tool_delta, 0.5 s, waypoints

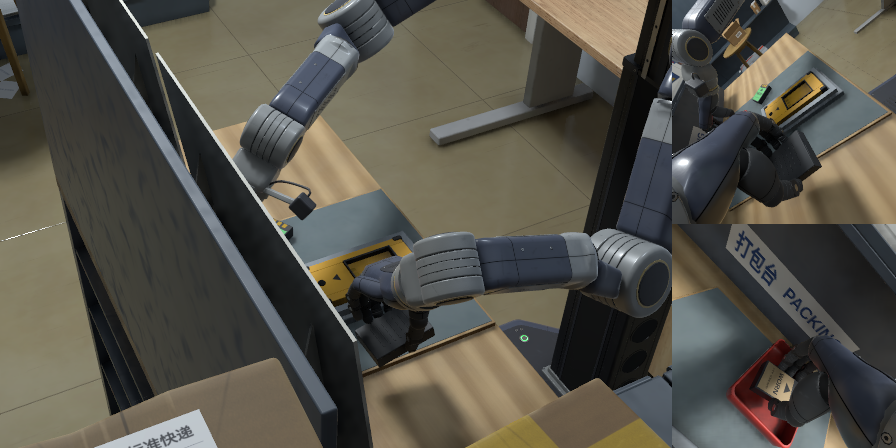R -152 979 957, -1 100 0, -77 0 -64, 39, tips 14 21 124, 21 74 126, 4 74 126, -12 73 121, -28 69 109. L 92 920 843, 0 100 1, 45 0 -89, 51, tips 16 -14 124, 21 -80 125, 4 -80 126, -13 -75 122, -28 -75 109. Base. Camera 1020, 1 66 75, 100 -1 0

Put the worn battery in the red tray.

R500500504500500500501t500498500i500502500m500502499r500501500l500502500 L499499500499499500486t502460488i499523495m500515497r501503500l500500500 B500500500
